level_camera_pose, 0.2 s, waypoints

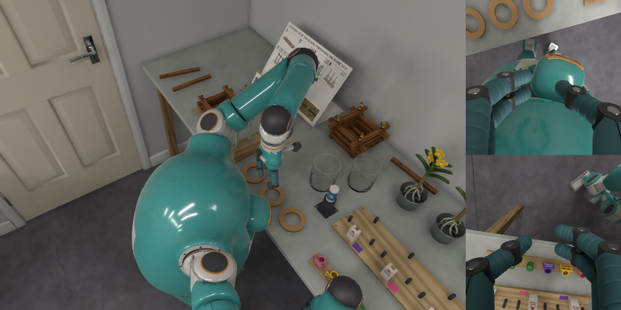R 229 971 233, 0 100 -1, -70 0 71, 25, tips 0 -22 146, 12 21 147, -12 20 146. L 105 832 588, 0 100 -1, 25 -1 -97, 26, tips 0 22 146, 12 -21 147, -12 -22 147. Base. Camera 1178, 1 78 63, 100 -1 0
R557743308500600499430500571025t500500500i500500500m500500500 L526708397500600499525499403026t500500500i500500500m500500500 B500500500

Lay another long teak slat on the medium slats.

R557743308499600499430500571025t500501500 L526708397500600499525500403027t500501500 B512496436
